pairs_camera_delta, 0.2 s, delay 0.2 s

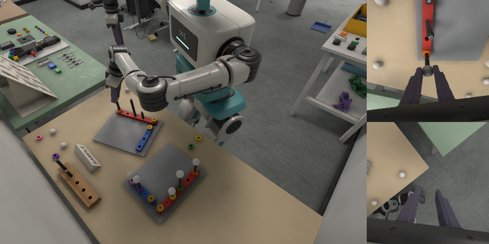R -333 -412 1085, -1 64 77, -2 -77 64, 35. L -324 -115 976, -31 56 77, -17 76 -62, 25. Base. Camera 804, 0 -63 -77

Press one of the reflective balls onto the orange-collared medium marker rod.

R: position x=+0 y=+0 z=+0 | L: position x=+0 y=+2 z=+1 rotation rx=-0.2 ry=+0.3 rz=-0.3 grip=+12 | base forward=+0 left=+0 turn_left=+0.0
